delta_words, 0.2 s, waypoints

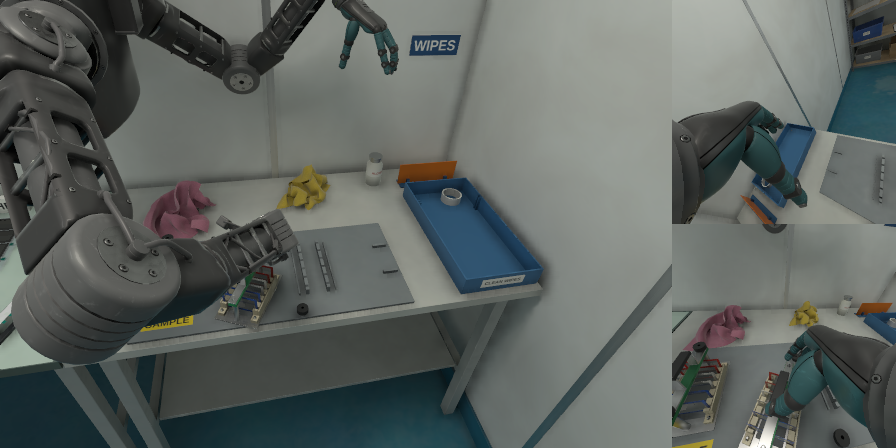R -168 616 644, -47 88 11, 23 0 97, 50, tips 15 2 125, 15 91 126, 6 44 74, -10 41 66. L 82 297 943, 4 99 -14, -87 10 49, 96, tips 15 12 123, 21 -106 124, 4 -106 125, -13 -107 122. Base. Camera 1568, 3 63 77, 100 -5 0

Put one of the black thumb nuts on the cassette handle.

R left 1 up 2 tipaway 0t500499500i500500500m500500500r500500499 B500500500
